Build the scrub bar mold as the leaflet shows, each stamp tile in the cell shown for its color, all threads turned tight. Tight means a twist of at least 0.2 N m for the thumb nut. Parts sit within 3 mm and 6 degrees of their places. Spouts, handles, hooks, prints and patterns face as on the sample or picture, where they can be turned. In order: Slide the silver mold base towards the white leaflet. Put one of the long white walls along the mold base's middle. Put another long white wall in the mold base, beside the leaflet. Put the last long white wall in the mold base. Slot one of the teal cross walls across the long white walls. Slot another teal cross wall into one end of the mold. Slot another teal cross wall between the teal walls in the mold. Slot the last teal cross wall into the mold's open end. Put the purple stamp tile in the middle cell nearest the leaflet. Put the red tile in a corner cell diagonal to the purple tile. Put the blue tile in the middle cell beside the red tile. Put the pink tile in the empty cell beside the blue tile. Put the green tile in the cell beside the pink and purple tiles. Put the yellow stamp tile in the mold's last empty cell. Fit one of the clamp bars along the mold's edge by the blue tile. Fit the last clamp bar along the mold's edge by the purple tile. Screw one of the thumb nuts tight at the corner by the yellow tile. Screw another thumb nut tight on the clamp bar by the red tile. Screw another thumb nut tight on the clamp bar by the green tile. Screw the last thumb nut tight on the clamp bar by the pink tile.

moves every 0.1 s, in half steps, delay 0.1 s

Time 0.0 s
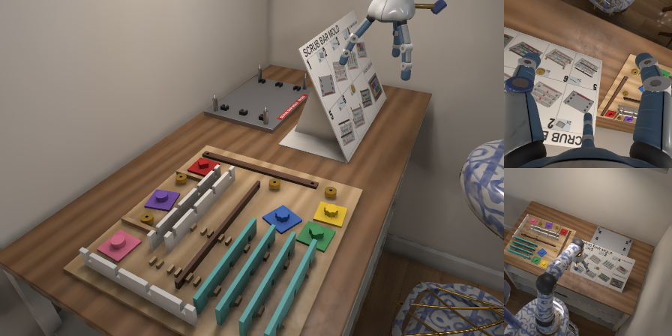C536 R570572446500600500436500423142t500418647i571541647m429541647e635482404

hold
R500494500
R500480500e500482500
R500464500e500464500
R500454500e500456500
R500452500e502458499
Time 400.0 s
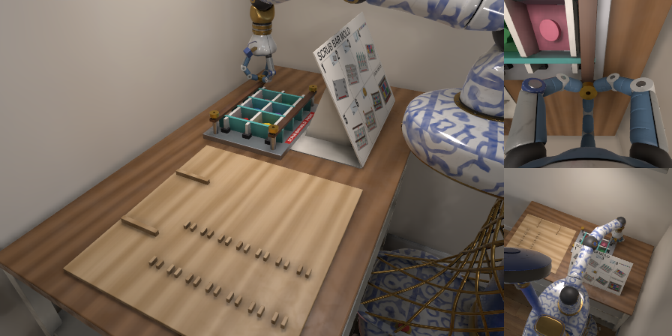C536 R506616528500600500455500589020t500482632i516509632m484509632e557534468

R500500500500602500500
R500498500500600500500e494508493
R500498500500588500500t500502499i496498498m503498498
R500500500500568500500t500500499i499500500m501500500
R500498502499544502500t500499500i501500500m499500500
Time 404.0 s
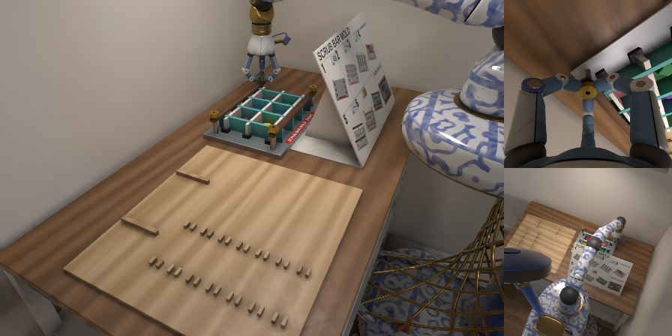C536 R506617528500600500485500401020t500481632i516508633m485509632e561530472

R502498500498600500500m506495496
R502498500498600500500
R500498500500600500500e489510488
R500498500500600500500
R502498500500602500500
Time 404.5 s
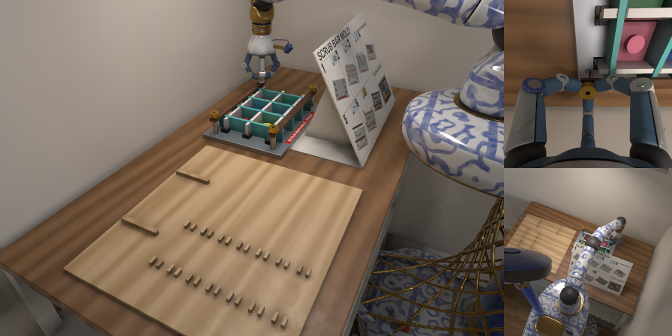C536 R506617528500600500410500456020t500482632i515509633m484509633e559531470

R502500500498600500500
R500500500498600500500
R500498500500600498500
R502498500500602498500
R502498500500602500500
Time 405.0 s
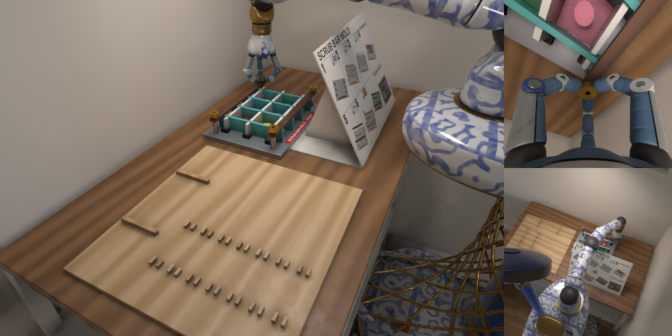C536 R506617528500600500413500550020t500482632i515509633m484509633e558533469

R500498500500600500500e495508489
R500498498500600500500
R500498498500600500500
R500500500500602500500
R500500500500600500500
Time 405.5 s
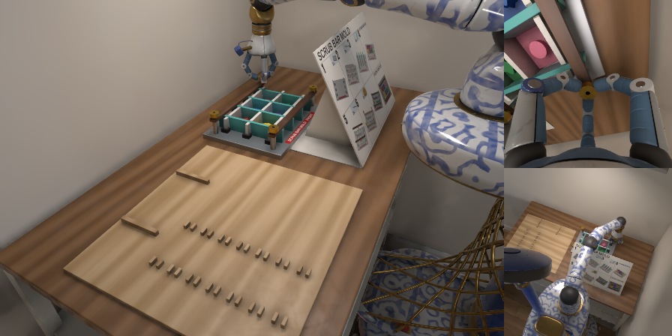C536 R506617528500600500492500600020t500482632i515509633m484509633e557535467

R500498498500588500500t500502499i496498498m503497498
R500498500500568500500t500500501i499500500m501500500e496506493
Rt500499500i501500500m499500500
R500500500500486502500t500498500i501501500m499501500
R500500500500446502500t500498499i502501499m498501499
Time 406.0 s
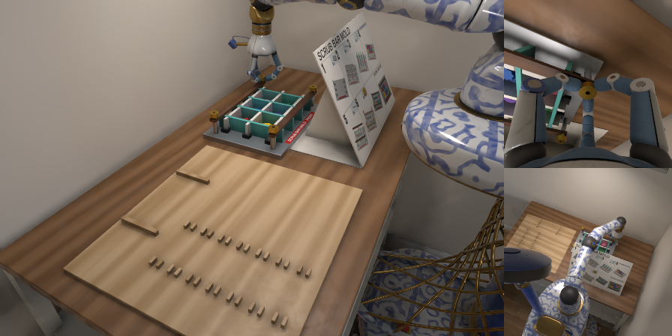C536 R506617528500600500558500582022t500481633i516509633m483510633e556536466

R500500500500418500500t500497499i502501499m498501499
R500500500500404500500t500498500i502501500
R500500500500400500500t500499500i502501500
R500498500502398500500e500498502
R500498500502400500500
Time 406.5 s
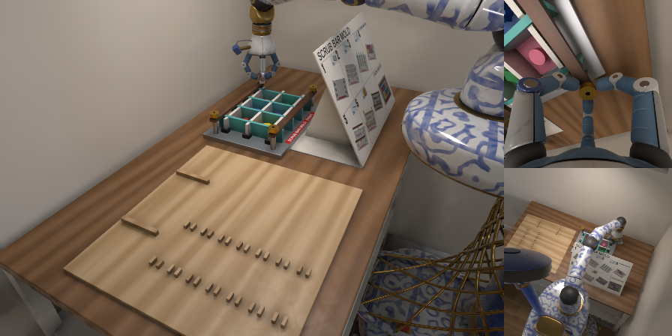C536 R506617528500600500486500599028t500478632i519511633m481511632e557534468

R502500500500400500500
R502500500500400500500
R500500500500400500500
R500500500500400500500
R500498500500400500500e502498501
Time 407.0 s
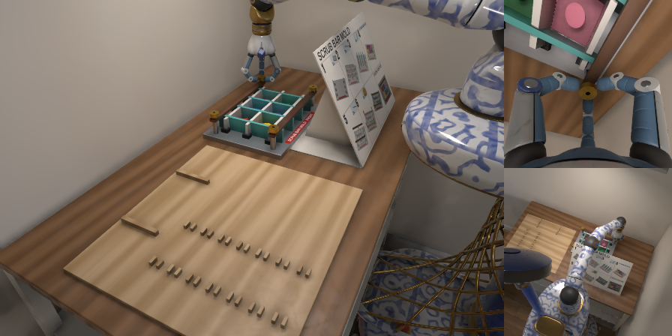C536 R506617528500600500410500544028t500478632i520511633m481511632e558533469

R500498500500400500500
R500500498500398500500
R500500500500400502500
R500498500500400502500
R500498500502400500500
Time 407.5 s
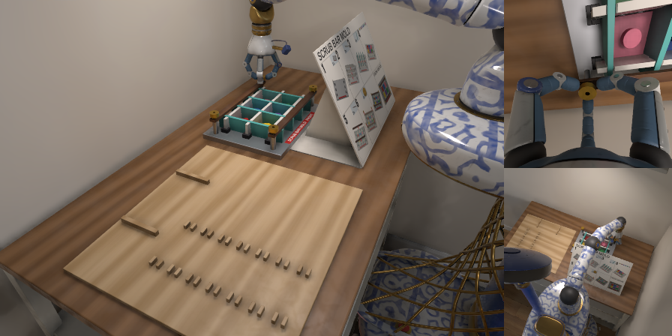C536 R506617528500600499413499451028t500478632i520511633m481511632e560531471

R500500500502400500500
R500500500500398500500
R502500500500400500500e503498503
R500500500500400500500
R500498498500410500500t500506501i495497500m504497501
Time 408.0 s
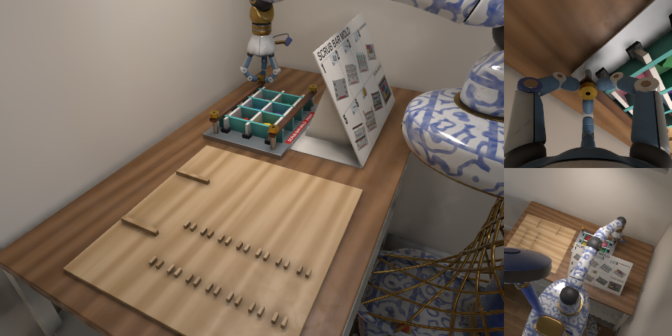C536 R506617528500600500492500400028t500478632i520511633m481511632e561530473

R500498500500432502500t500510501i491495500m509495501
R500500500500458502500t500502499i497498498m503499498
R500500500500482500500t500502497i496497496m504498496
R500502500t500503495i494496494m505497494
Rt500502498i497497497m503498497
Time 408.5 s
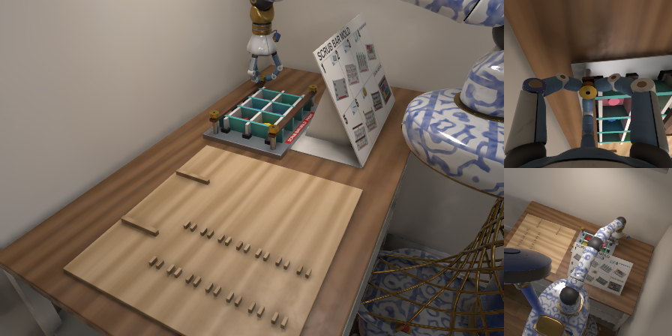C536 R506617528500600500545500411022t500481633i516510633m484509632e562529474

Rm502499498
R500498500500512500500
R500498500502532500500
R500496500502558500500
R500496500500582500500m502498499
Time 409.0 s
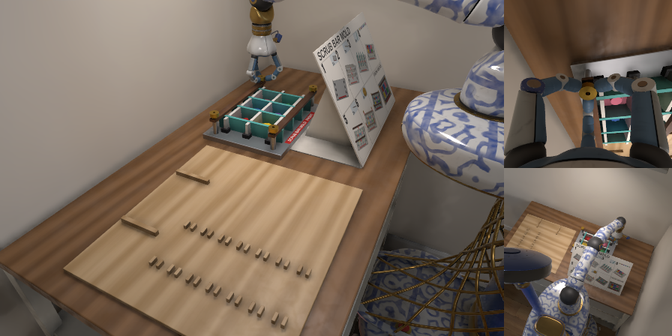C536 R506617528500600500535500406021t500481632i516509632m484510631e562529474

R500496500498596500500m502497499
R500496500498600500500t500503498i496498497m503497498e493506489
R500498500500602500500i495498497m503496497
R500498500500602500500t500504498i495497497m504496497
R502496500500600500500t500505498i494497497m505495497
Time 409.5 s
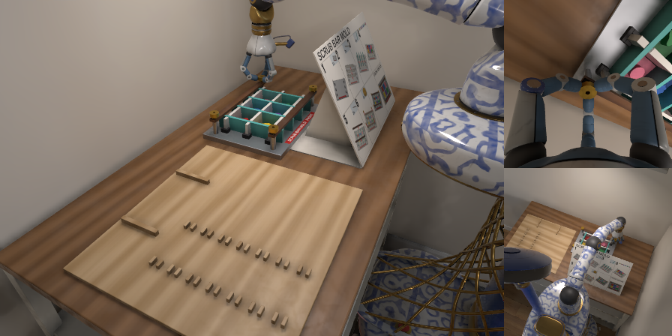C536 R506617528500600500449500414021t500481632i516509631m485510631e560530471

R502498500500600500500
R500498500500600500500
R500498500498600500500e494512491
R502498500498600500500
R500498500500600500500
